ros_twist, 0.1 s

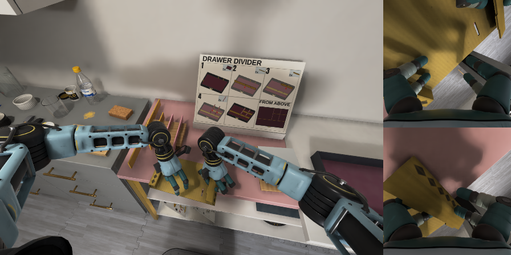R 383 -39 4, -24 -19 -95, -61 -73 30, 27, tips 19 -22 109, 19 22 109, -19 20 108, -19 -22 109. L 360 110 27, -26 -26 -93, -67 -65 36, 65, tips 19 40 125, 19 -41 125, -19 -41 125, -19 41 125. Base. Head 10 49. Camera 124 11 619, 65 12 -75, 17 -99 0

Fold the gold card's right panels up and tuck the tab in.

right_twist: {linear: {x: 0.012, y: -0.012, z: 0.024}, angular: {x: 0.10, y: -0.07, z: 0.14}}
right_gripper: {position: 0.038}
right_thumb: {thumb_x: 0.001, thumb_y: -0.070, thumb_z: 0.022}
right_index: {index_x: 0.000, index_y: 0.055, index_z: 0.036}
right_middle: {middle_x: 0.000, middle_y: 0.055, middle_z: 0.045}
right_ring: {ring_x: 0.000, ring_y: -0.063, ring_z: 0.032}
left_twist: {linear: {x: 0.000, y: 0.000, z: 0.000}, angular: {x: 0.00, y: 0.00, z: 0.00}}
left_gripper: {position: 0.075}
left_thumb: {thumb_x: 0.000, thumb_y: 0.000, thumb_z: 0.000}
left_index: {index_x: 0.000, index_y: 0.000, index_z: 0.000}
left_middle: {middle_x: 0.000, middle_y: 0.000, middle_z: 0.000}
left_ring: {ring_x: 0.000, ring_y: 0.000, ring_z: 0.000}
cmd_vel: {linear: {x: 0.000, y: 0.000}, angular: {z: 0.00}}
head: {pan: 0.00, tilt: 0.00}
